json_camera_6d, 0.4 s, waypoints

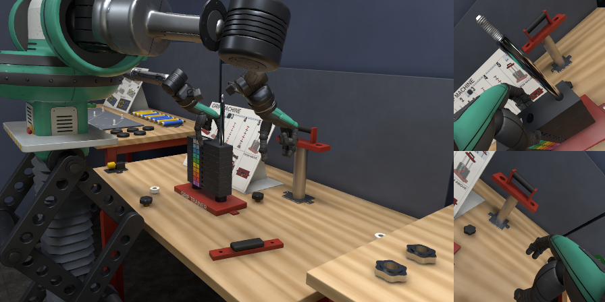R 130 8 1018, -1 97 24, 81 -13 57, 65, tips 15 7 124, 24 87 126, 6 86 125, -10 40 66, -21 39 59. L -58 -32 1231, 0 95 30, -82 18 -54, 43, tips 15 -20 124, 24 -78 126, 6 -78 126, -10 -43 56, -22 -41 51. Base. Camera 483, 2 -97 -25
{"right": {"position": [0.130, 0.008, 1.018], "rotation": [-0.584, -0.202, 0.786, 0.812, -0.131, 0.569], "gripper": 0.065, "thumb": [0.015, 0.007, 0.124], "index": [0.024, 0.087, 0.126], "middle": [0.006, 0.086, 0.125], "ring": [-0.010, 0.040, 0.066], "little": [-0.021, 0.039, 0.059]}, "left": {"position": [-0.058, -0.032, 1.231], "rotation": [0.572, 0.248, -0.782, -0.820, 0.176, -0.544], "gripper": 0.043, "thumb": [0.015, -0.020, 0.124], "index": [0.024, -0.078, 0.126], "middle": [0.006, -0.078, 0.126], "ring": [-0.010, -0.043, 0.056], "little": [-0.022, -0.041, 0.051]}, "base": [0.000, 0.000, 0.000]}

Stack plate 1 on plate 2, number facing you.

{"right": {"position": [0.130, 0.008, 1.018], "rotation": [-0.584, -0.202, 0.786, 0.812, -0.132, 0.569], "gripper": 0.064, "thumb": [0.014, 0.006, 0.124], "index": [0.024, 0.087, 0.126], "middle": [0.006, 0.086, 0.125], "ring": [-0.010, 0.040, 0.066], "little": [-0.021, 0.039, 0.059]}, "left": {"position": [-0.060, -0.028, 1.231], "rotation": [0.572, 0.250, -0.782, -0.821, 0.171, -0.545], "gripper": 0.048, "thumb": [0.015, -0.017, 0.124], "index": [0.024, -0.081, 0.126], "middle": [0.006, -0.081, 0.126], "ring": [-0.010, -0.043, 0.056], "little": [-0.021, -0.041, 0.051]}, "base": [0.000, 0.000, 0.000]}
